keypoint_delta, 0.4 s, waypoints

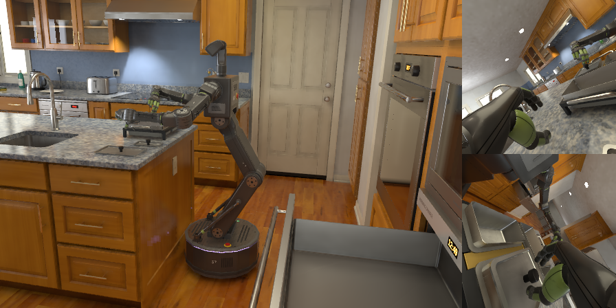R -526 457 2648, -23 85 -47, 36 -38 -85, 48, tips 15 13 124, 24 76 125, 6 77 125, -10 40 61, -22 39 55. L -607 445 2223, -29 75 59, 38 66 -65, 49, tips 15 -16 124, 24 -81 126, 6 -80 125, -10 -40 66, -21 -39 59. Base. Camera 1487, 1 27 96, 100 -2 0

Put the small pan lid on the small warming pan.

R501470514503499494492499501t499504500i500500500m500500500r500500504l500499504 L575521505477504468490522473t500499500i500504500m500505500r500500500l500500500 B500500500
